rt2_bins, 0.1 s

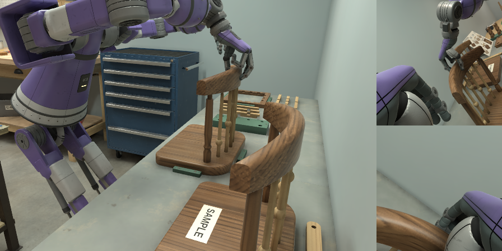R 592 60 285, -2 -1 -100, 100 0 -2, 22, tips 16 27 124, 23 65 126, 6 64 125, -10 39 58. L 468 361 337, 24 -36 -90, -50 75 -43, 21, tips 13 -19 125, 24 -51 125, 6 -57 126, -10 -36 62. Base. Camera 761 -858 448, -31 88 -35, 94 34 2

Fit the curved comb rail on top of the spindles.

0 128 129 125 128 128 128 234 128 128 128 128 128 128 128 128 128 128 128 128 128 128 128 128 128 128 200 128 128 128 128 128 128 128 128 128 128 128 128 128 128 128
